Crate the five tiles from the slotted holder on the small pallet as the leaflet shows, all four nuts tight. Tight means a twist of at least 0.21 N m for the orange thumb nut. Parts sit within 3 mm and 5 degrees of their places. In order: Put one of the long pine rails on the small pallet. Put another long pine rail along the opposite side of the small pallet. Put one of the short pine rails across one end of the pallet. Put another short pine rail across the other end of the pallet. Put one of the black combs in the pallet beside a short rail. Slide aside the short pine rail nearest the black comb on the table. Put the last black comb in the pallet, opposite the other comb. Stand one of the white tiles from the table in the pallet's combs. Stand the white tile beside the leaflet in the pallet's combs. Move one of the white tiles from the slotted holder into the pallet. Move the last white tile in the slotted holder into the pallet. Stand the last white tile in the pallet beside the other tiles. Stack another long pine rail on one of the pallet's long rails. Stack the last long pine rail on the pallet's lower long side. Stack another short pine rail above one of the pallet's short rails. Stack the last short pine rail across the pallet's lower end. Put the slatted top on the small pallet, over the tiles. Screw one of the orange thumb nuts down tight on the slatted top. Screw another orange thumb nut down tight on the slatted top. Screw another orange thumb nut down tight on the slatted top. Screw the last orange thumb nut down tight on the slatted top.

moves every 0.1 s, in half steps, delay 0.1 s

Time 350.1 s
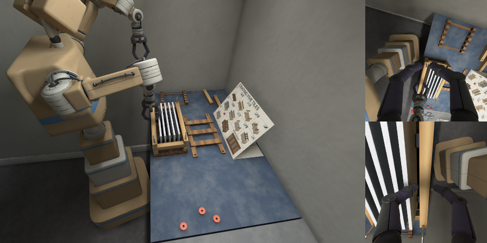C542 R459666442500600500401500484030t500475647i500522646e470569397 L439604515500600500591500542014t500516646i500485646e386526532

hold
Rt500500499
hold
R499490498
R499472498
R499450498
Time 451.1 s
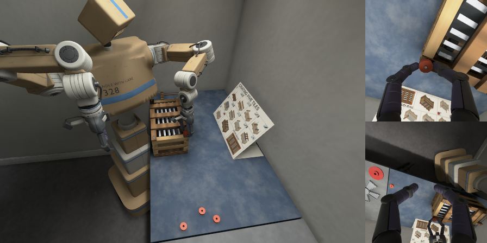C542 R435615350500600500457500590032t500475646i500524646e381542356 L509659407500600500442500582025t500521646i500479647e528570454

L498496502500524500500i500512496
L498496502500568500500t500491497i500515495
L498496502500602500500t500489496i500518493e491482497
L498496502500614500500t500488496i500519493
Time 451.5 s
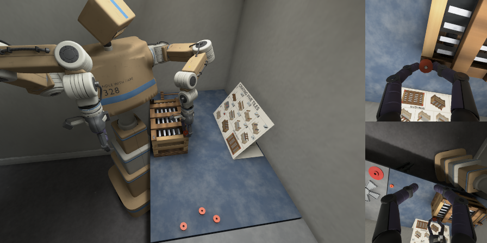C542 R435615350500600500457500590032t500475646i500524646e381542356 L509659407500600500479500598023t500520645i500480646e527569453

L498496502500616500500t500487495i500521491
L498496502498616500500t500486495i500522491e489480498
L497496505498616500500
L497494505500614500500i500521492
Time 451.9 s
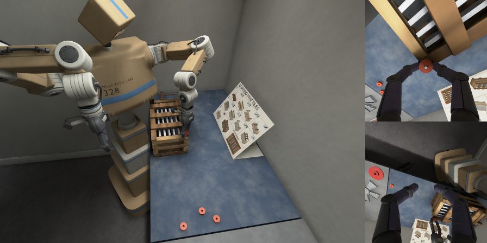C542 R435615350500600500457500590032t500475646i500524646e381542356 L509659407500600500557500582022t500519645i500480646e525564454

L498496502500616500500t500487495
L498496502500618500500t500488496i500520493e485480492
L497496505500618500500i500519493
L497496505500614500500t500489496i500518493
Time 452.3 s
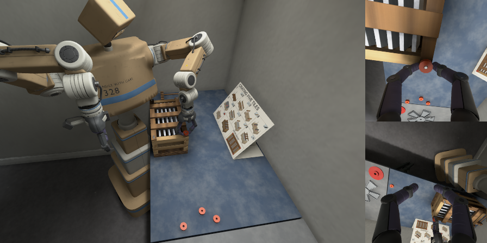C542 R435615350500600500457500590032t500475646i500524646e381542356 L509659407500600500599500514023t500520645i500480646e523560453

L499496504500614500500t500490496i500516494e495498497
L499496504500616500500t500491497i500514495
L499496504500614500500t500492497i500513495e500504498
L499496504500614500500i500512496
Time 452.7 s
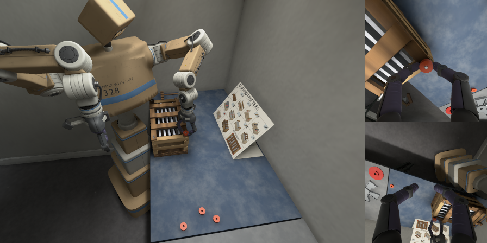C542 R435615350500600500457500590032t500475646i500524646e381542356 L509659407500600500579500438023t500521646i500481646e522559453

L498496502500616500500i500511496e502506498
L498496502500618500500
L498496502498616500500t500491497e502504500
L498496502498614500500i500512496
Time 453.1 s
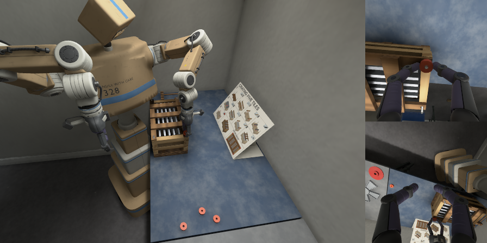C542 R435615350500600500457500590032t500475646i500524646e381542356 L509659407500600500508500400023t500521646i500481646e522559453

L498496502500616500500e502506498
L498496502500614500500
L498496502500616500500e502506498
L498496502498618500500
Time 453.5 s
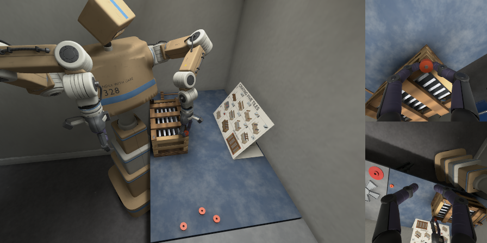C542 R435615350500600500457500590032t500475646i500524646e381542356 L509659407500600500433500426023t500521646i500481646e522560452

L498496502498616500500e502504500
L498496502500618500500
L498496502500614500500i500511496
L498496502500616500500
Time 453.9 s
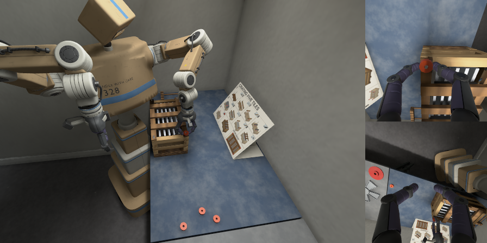C542 R435615350500600500457500590032t500475646i500524646e381542356 L509659407500600500400500498023t500520646i500481646e521558452

L498494502500592500500
L498496502500548500500
hold
hold
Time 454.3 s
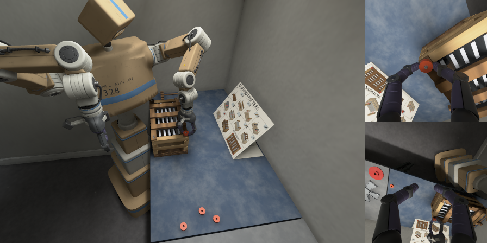C542 R435615350500600500457500590032t500475646i500524646e381542356 L509659407500600500408500539023t500520646i500480646e520557452

hold
hold
Lt500496499i500506499
Lt500499500i500501500
Lt500502500i500498500
Lt500502500i500498500
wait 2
L498494502500474500500t500503500i500497500
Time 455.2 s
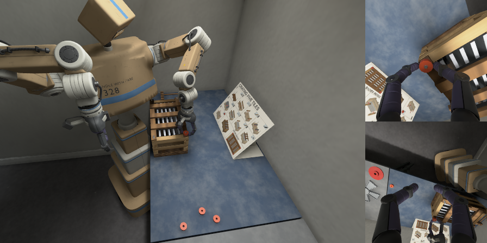C542 R435615350500600500457500590032t500475646i500524646e381542356 L509659407500600500408500538028t500523646i500478647e520557452

L498490502500428500500
L499488504500390500500t500503500i500497500
L499492504498378500500
L498496502500376500500
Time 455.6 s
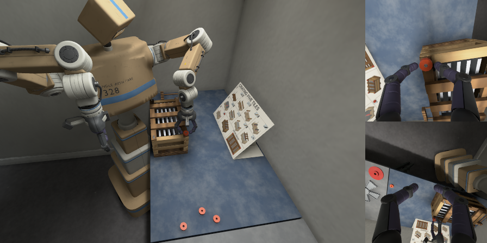C542 R435615350500600500457500590032t500475646i500524646e381542356 L509657407500600500403499474035t500526646i500475647e523559454

L500498502500378500500
L498498502500376500500
L498498502500378500500e506518497
L498498502500374500500
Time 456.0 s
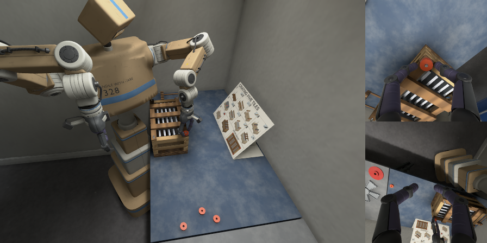C542 R435615350500600500457500590032t500475646i500524646e381542356 L509657407500600499457499410035t500526646i500474647e525563454

L498498502502374500500
L498498502502374500500
L498498502500376500500e501514494
L498498502500376498500e497500496
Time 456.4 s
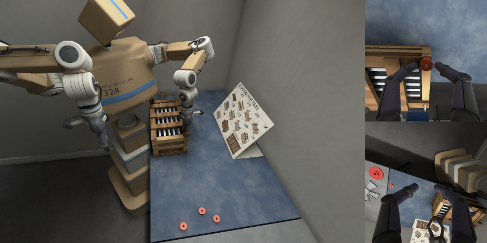C542 R435615350500600500457500590032t500475646i500524646e381542356 L509657407500600500543500410035t500526646i500474647e527567454

L498498502500376500500
L498498502500374500500e497502496
L498498502500374500500
L498496502500376500500e495498495
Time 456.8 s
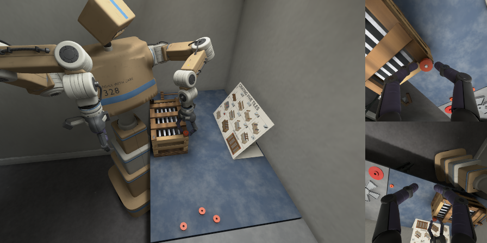C542 R435615350500600500457500590032t500475646i500524646e381542356 L509657407500600500597500475035t500526646i500474647e526567454

L498498502500374500500
L498496502500376500500e497500496
L499498504500376500500e498498498
L498496502500376500500e496492499
